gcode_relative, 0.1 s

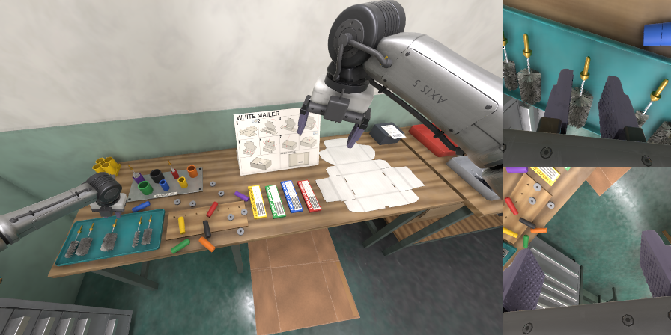R 582 19 491, 0 0 -100, 0 -100 0, 94. L 299 659 84, -20 29 -94, 53 -77 -35, 28. Camera 230 33 741, 59 27 -76, 42 -91 0

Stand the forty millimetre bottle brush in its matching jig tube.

T2 G91 G1 X-0.4 Y0.9 Z-3.1
